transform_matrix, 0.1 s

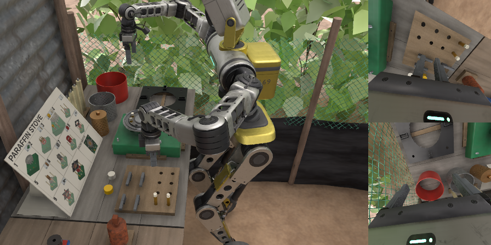R 423 -363 236, 0 0 -100, 19 98 0, 110. L 358 236 117, 0 -1 -100, 1 100 -1, 23. Base. Camera 363 1114 947, -10 -79 -60, -99 13 0
right matrix: -0.982 0.190 0.001 0.423 0.190 0.982 0.004 -0.363 0.000 0.004 -1.000 0.236; gripper: 0.110
left matrix: -1.000 0.006 0.001 0.358 0.006 1.000 -0.005 0.236 -0.002 -0.005 -1.000 0.117; gripper: 0.023
base: 0.000 0.000 0.000

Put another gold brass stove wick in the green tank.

left matrix: -1.000 0.004 0.001 0.358 0.004 1.000 0.001 0.289 -0.001 0.001 -1.000 0.105
